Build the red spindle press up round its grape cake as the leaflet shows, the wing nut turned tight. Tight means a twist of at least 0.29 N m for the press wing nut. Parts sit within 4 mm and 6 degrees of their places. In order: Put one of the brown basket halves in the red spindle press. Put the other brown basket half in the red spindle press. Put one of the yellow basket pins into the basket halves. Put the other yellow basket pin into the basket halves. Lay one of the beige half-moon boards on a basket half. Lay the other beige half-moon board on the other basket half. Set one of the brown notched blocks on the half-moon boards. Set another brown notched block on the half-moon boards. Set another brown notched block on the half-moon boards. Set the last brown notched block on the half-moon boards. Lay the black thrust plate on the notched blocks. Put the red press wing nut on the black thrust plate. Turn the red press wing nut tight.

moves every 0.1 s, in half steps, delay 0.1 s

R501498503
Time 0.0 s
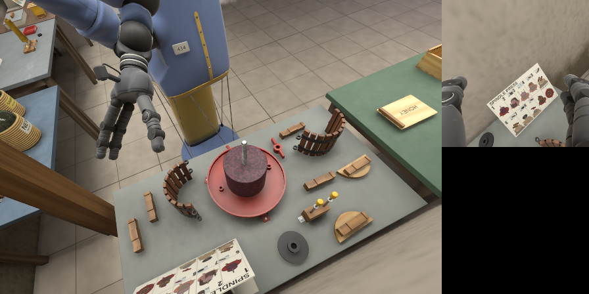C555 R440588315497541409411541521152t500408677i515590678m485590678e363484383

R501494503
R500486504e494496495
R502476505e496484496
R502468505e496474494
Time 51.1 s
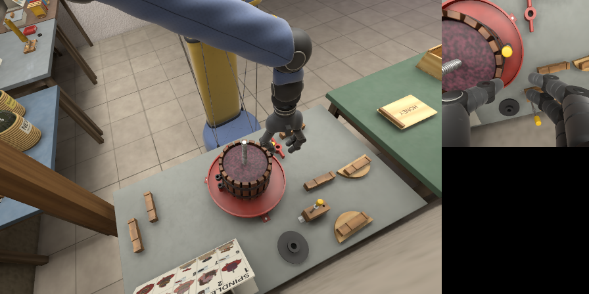C555 R540658349505600494600495507038t500469676i515530678m485529678e441521365

R563508410497520503500e584522502
R561508409497520503500e585524504
R561508411495520502500
R557512414494520504500
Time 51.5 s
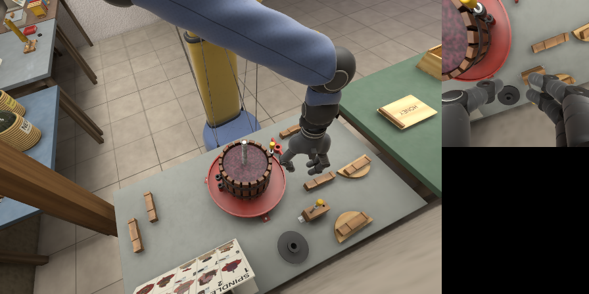C555 R551660331503600493600497495038t500469676i515530678m485529678e455524366

R556514417496518505500
R548520429497516503500
R539526445497512503500e586546522
R522536470e562540518
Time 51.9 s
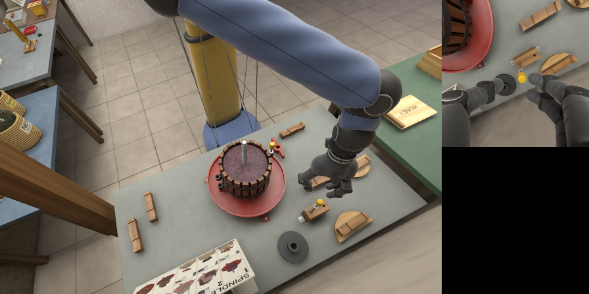C555 R562665314499600493598500482038t500469676i515530678m485529678e474532369

R509536489496502500500
R498524499
R498506504
hold
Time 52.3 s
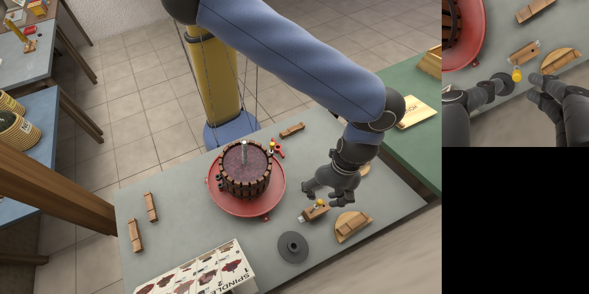C555 R564671311498600491598500480038t500469676i515530678m485529678e481537371

hold
R501522503
R499546502
R498552504
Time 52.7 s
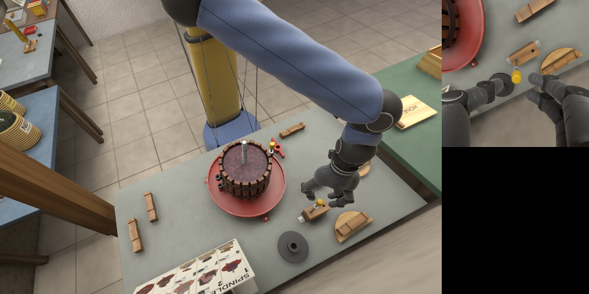C555 R564676311498600491598500480038t500469676i515530678m485529678e483541371

R498538504498502499500
R498518504
hold
hold
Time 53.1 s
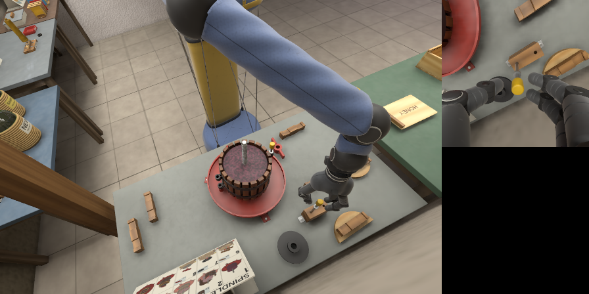C555 R564682311498600491598500479038t500469676i515530678m485529678e483545372

hold
Rt500504500i500496500m500496500
Rt500505500
Ri500495500m500495500
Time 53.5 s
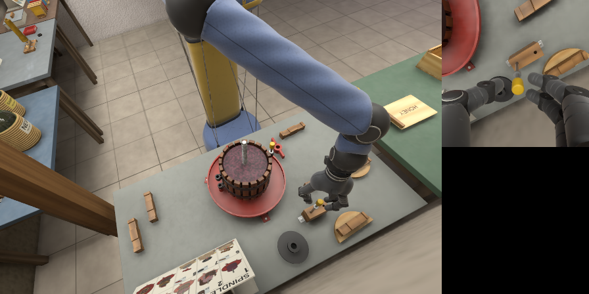C555 R564681311498600491598500479035t500471676i515528678m485528678e483545372

Rt500505500i500495500m500495500
Rt500505500i500495500m500495500
Ri500495500m500495500
Rt500505500i500495500m500495500
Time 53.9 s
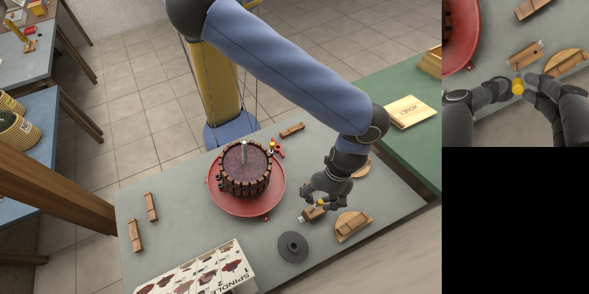C555 R564681311498600491598500479022t500478676i515522678m485521678e483545372

Rt500504500i500495500m500495500
Rt500504500i500495500m500495500
Rt500504500i500495500m500495500
Rt500504500i500495500m500495500
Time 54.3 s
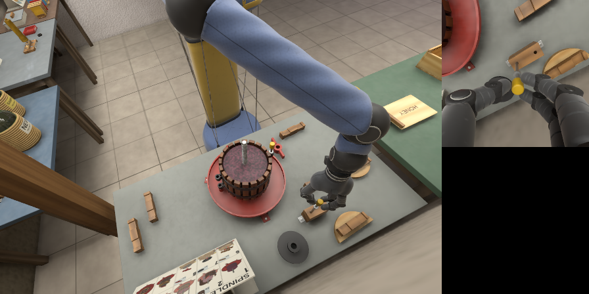C555 R564681311498600491598500479013t500482676i515517678m485516678e483545372

Rt500499500i500499500m500495500
Rt500504499i500497499m500497499
Rt500512495i500491496m500492496
Rt500519491i500487494m500488494
Rt500514494i500489496m500491496
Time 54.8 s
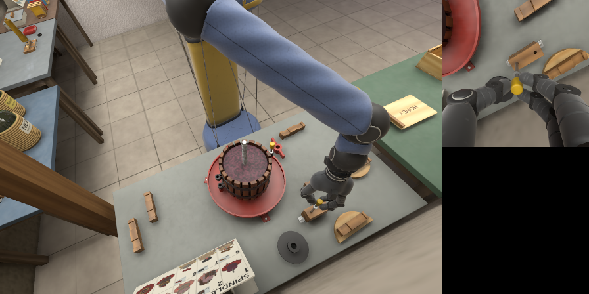C555 R564681311498600491598500479008t500483676i515515678m485513678e483545372

R501492503t500514494i500488496m500491497
R501474503t500514494
R501452503t500515494i500487495m500490496
R498430504e500460496
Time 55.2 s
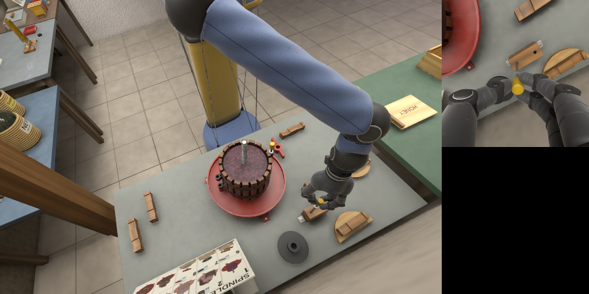C555 R564680311499600491598500479006t500485676i515514678m485512677e482544371

R500416504t500516493i500486495m500489496e499450497
R503418503t500518492i500484494m500488495
R501436503t500519491i500483493m500487494
R499464502
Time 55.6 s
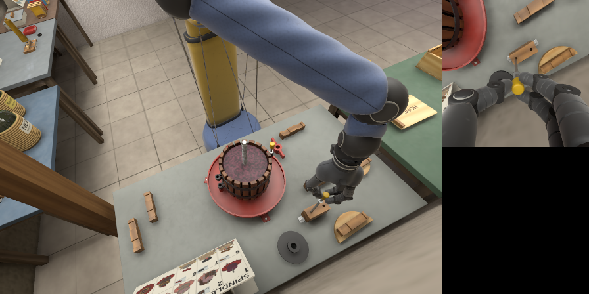C555 R564663312499600490598499479005t500485676i515514678m485512677e478531370

hold
hold
hold
hold
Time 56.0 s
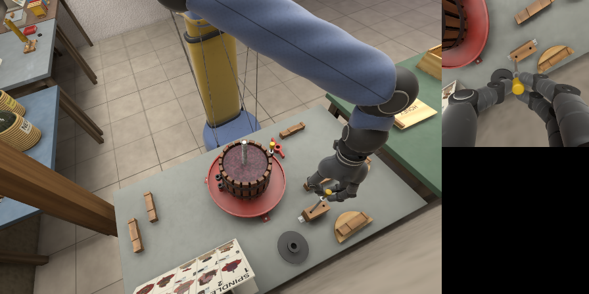C555 R564660311498600491598500479005t500485676i515514678m485512677e478531370

R489470506
R474444510
R442434514e438454488
R412438521500498500500e412450486
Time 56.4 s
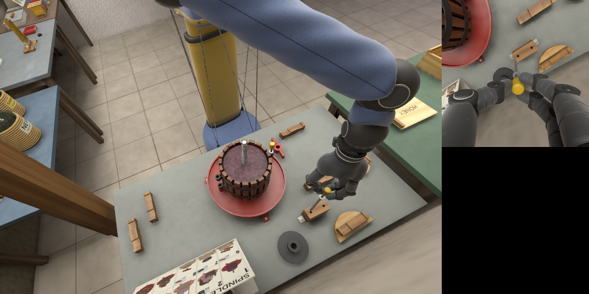C555 R561655312498600490598500479005t500485676i515514678m485512677e474527369

R396440523
R396438524
R397440527
R397440527e389462504
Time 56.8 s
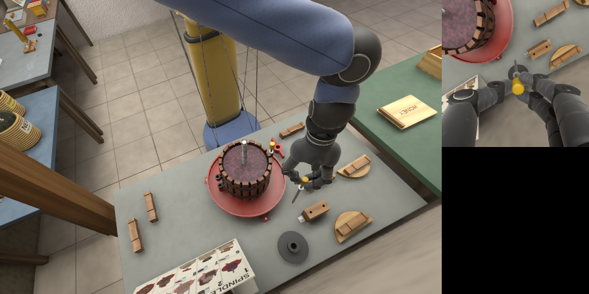C555 R539641317499599489598499480005t500485676i515514678m485511677e444513366

R396444529503498499500e394464508
R394446532
R391452535
R389458539
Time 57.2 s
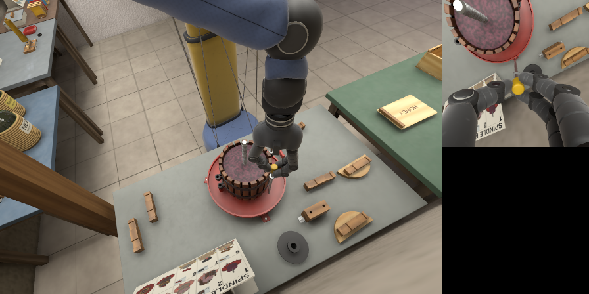C555 R519631322500599490598498481005t500485676i515514678m485511677e425507368

R391466544504498502500e390486526
R391476551e391492531
R394484554502498501500e389502535
R399494556e393512536
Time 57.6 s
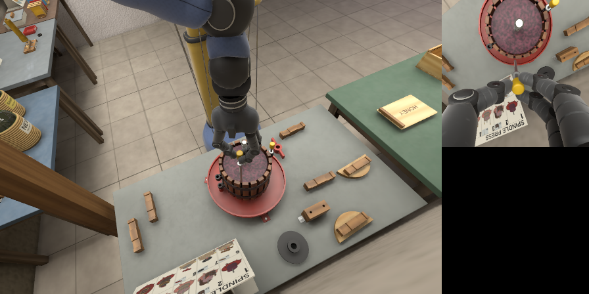C555 R495625331501600490598498482005t500485676i515514678m485511677e399503374

R413510549e412518532
R432526540e435522524
R464540523502498501500
R489542510
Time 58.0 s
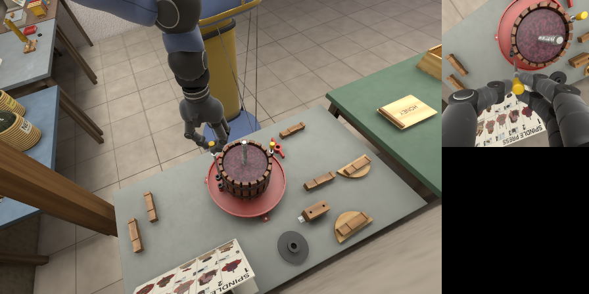C555 R477627340501600490598497483005t500485676i515514678m485511677e380506381

R500526504
R501506503
Ri500482492m500488495
hold
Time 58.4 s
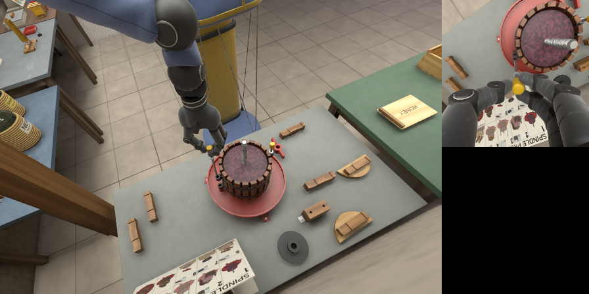C555 R475633341501600491599498484005t500485676i515514678m485511677e379509381

hold
hold
R501500503
R503504503
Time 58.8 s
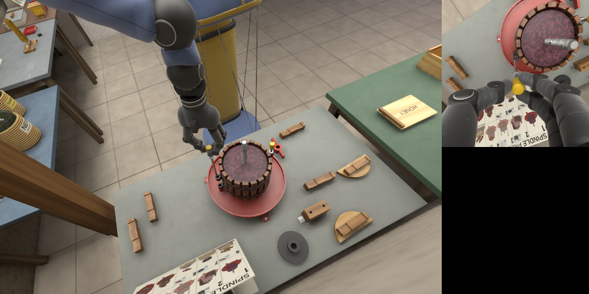C555 R475633341501600491599498484005t500485676i515514678m485511677e379509381

R502508505
R500508504499500497500
R500506504
R500506504
